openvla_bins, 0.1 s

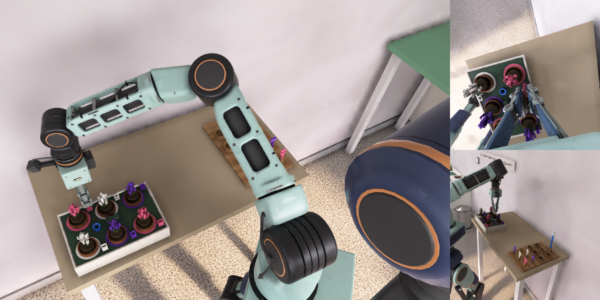R -379 130 1037, -7 63 77, -49 -70 52, 14. Base. Camera 1018, 7 -63 -77

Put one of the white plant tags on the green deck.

128 128 128 128 128 128 26 128 128 128
